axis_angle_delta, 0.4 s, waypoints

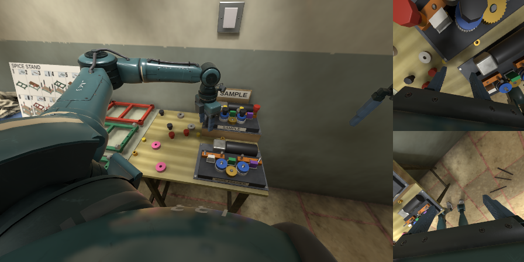R 546 -194 263, 0 0 -100, 0 -100 0, 110. L 468 262 109, 0 0 -100, -41 -91 0, 55. Base. Camera 96 48 478, 59 42 -69, 58 -81 0

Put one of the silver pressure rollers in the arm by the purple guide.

right position: 0.0 0.0 0.0
left position: 3.3 10.0 -3.9; rotation: 0.02 0.00 -1.00 23.4
